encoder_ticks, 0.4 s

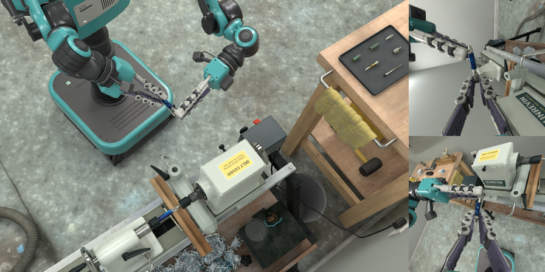R joints 13 24 139 40 69 -12, 601 -154 241, 49 50 -72, 0 -82 -57, 10. L joints -5 59 137 75 82 5, 669 -128 224, 5 -96 -26, -7 25 -96, 11. Torso joints 303. Camera 1027 -471 1198, -25 32 -91, 70 71 5
2198,2316,3633,2503,2830,1915,10,1986,2717,3609,2900,2977,2105,11,303

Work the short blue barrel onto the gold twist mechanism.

2198,2315,3634,2504,2830,1913,0,1986,2714,3610,2897,2971,2103,30,303
